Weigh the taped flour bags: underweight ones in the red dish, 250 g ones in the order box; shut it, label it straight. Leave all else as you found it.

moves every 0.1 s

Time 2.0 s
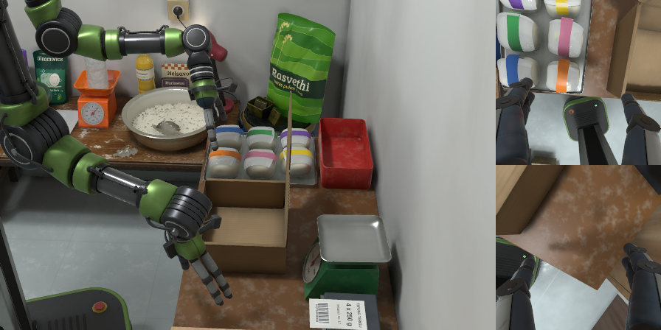C536 R477751489527596497560481422126t500425646i512574647m488574647e396676512 L480734606523597495496495400126t500575645i512426647m488426647e381673624

R499499501 L499499500t500499500i500501500m500501500
R497498506501500500500 L493500503500499500500t500491500i500509500m500509500
R494495515502499500500 L483501507500497499500t500488500i500512500m500512500
R490492528503499501500 L469503514501493499500t500489500i500511500m500511500
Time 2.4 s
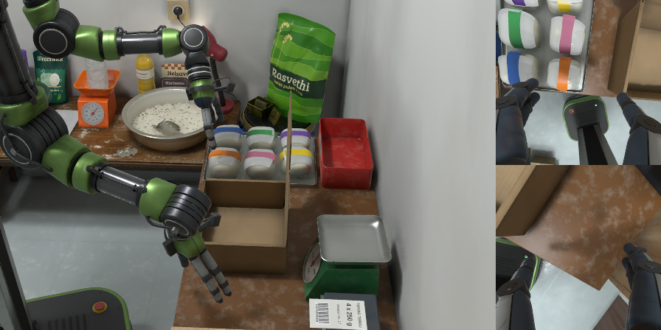C536 R477750491527596499560482422126t500425646i512574647m488574647e395677513 L477735608523597495498496400113t500566646i512436647m488436647e380674624

R487489539505499501500 L456503520502490498500t500496500i500499500m500499500
R486487549506499502500 L446504525502488498500t500491501i500507501m500507501
R488485554507499502500 L441504528502487497500t500497500i500504500m500504500
R490485558508499502500 L439505528502486497500t500497499i500503499m500503499
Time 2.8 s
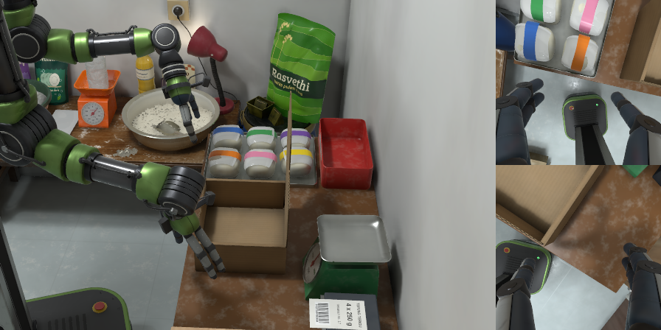C536 R473746506525597505561488422126t500425646i512574647m488574647e389677516 L461736615526597500511497401100t500559646i512441647m488441647e361677624

R493485559509499502500 L438505528502486497500t500500499i500499500m500499500
R495485560509499503500 L438505528502486498500t500486501i500509501m500509501
R497485559509499503500 L438505528503486498500t500499500i500501500m500501500
R498486557509499503500 L440505527503486498500t500492500i500507500m500507500
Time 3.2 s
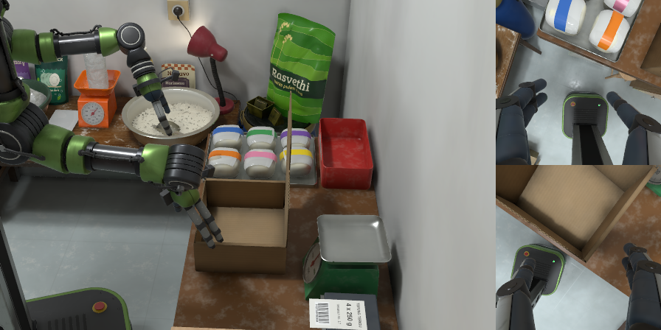C536 R471742526521597513562497422126t500425646i512574647m488574647e385677517 L441738625528596507526499404091t500553646i512445648m488445648e340676620

R499486554508499503500 L442505526503487498500t500507499i500497499m500497499
R500488546507500502500 L450504522502489498500
R501490537506500502500 L460503517502491498500
R500494525 L474502511501494499500
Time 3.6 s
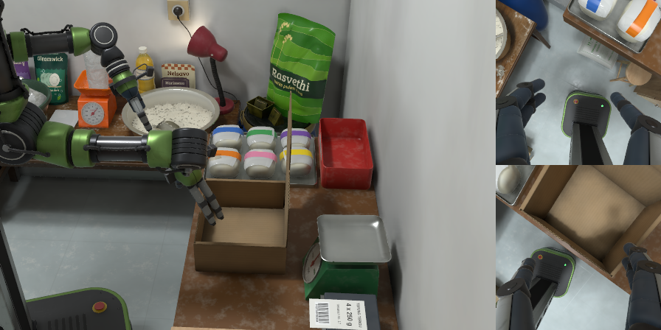C536 R471738540519596520562504422126t500425646i512574647m488574647e386677517 L426739632529595512538500407098t500558646i512443647m488443647e324672612

R500496514503500501500 L486501506
Lt500501500
hold
L499500500
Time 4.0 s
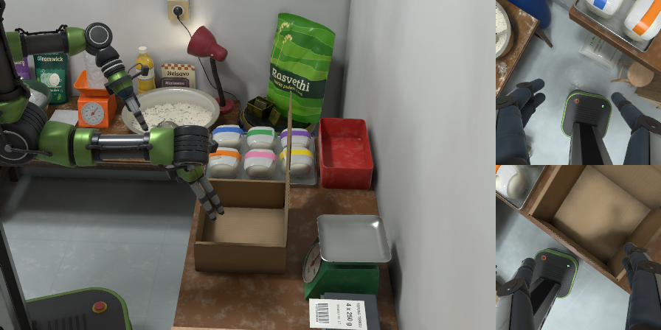C536 R471738543518596522562506422126t500425646i512574647m488574647e386677517 L424739633529595513540500408099t500559646i512442647m488442647e322670610

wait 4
L498499500
hold
hold
hold
B500500499
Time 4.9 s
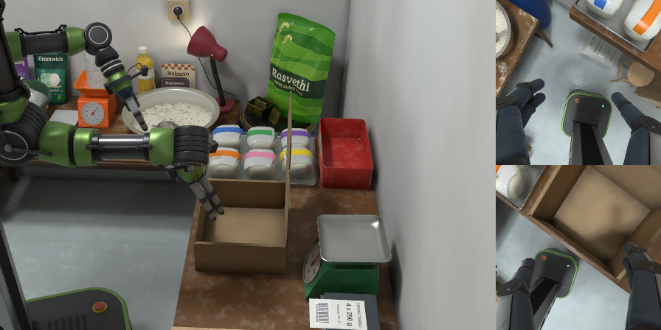C536 R471738543518596522562506422126t500425646i512574647m488574647e386677517 L423739633529595513539500408099t500559646i512442647m488442647e322670610

B502501494
B504502485
R499499500 L500500500 B507504474
B510505464
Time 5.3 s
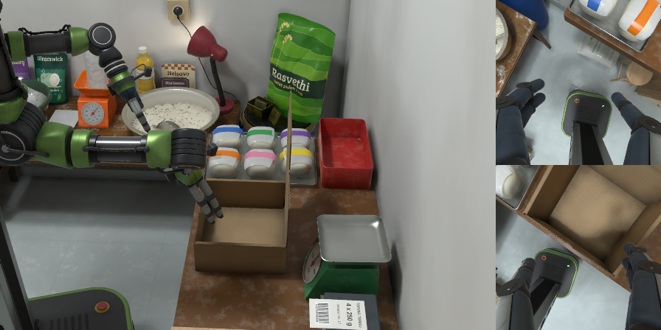C536 R471737539519596521559506420126t500425646i512574647m488574647e385677517 L427739631529595512536500407099t500559646i512442647m488442647e325670612

B513506455
B516507447
B518508439
B520509432
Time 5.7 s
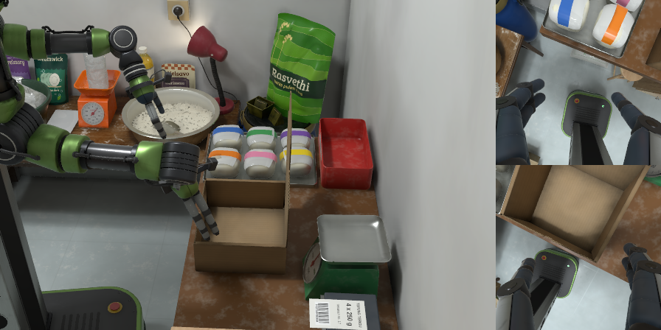C536 R471737526522596518546506411126t500425646i512574647m488574647e383677517 L442739623531595507521500402099t500559646i512442647m488442647e338670620

B521509426
B523510422
B523510419
B524510418
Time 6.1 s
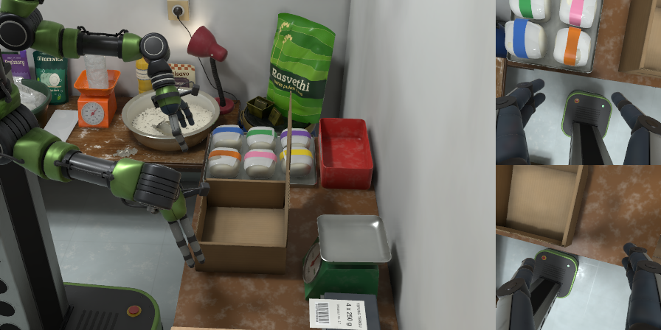C536 R468737506526596513525506403126t500425646i512574647m488574647e380677517 L461739607531595500499500400099t500559646i512442647m488442647e359670628

B524510418
B524510419
B523510421
B521510425
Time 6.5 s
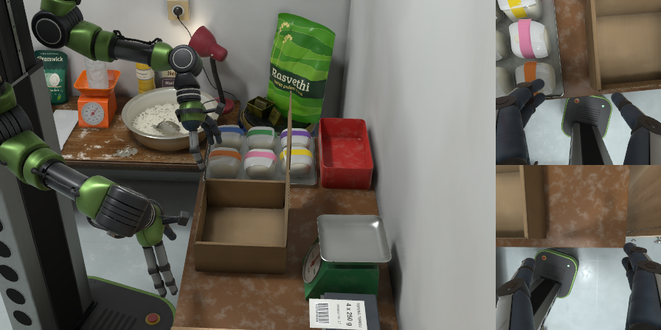C536 R459737486528596506501506400126t500425646i512574647m488574647e376677518 L477739586530595493475500403099t500559646i512442647m488442647e382670631

B520509431
B518508437
B516507445
B513506453
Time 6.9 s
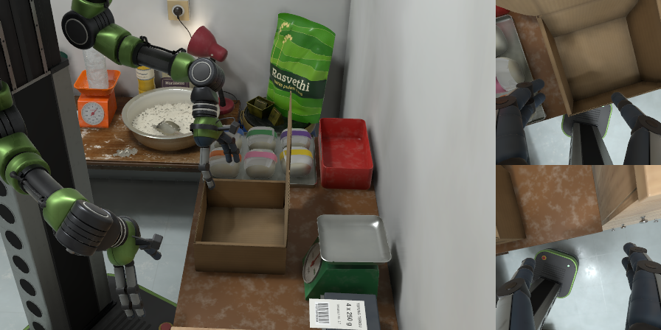C536 R449737473528596501483506402126t500425646i512574647m488574647e374677519 L485739568529595487457500410099t500559646i512442647m488442647e401670629

B511505462
B508504472
B505503483
B502501493
